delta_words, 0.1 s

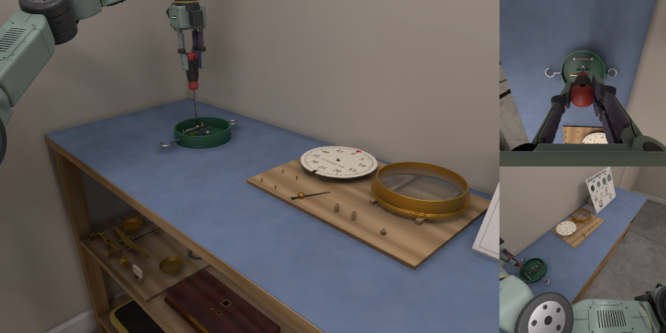R -166 228 1171, 0 100 0, 73 0 68, 31. Base. Camera 444, -1 42 91, 100 3 0

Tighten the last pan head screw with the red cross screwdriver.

R left 1 down 6 tipaway 0 close 9 B500500500
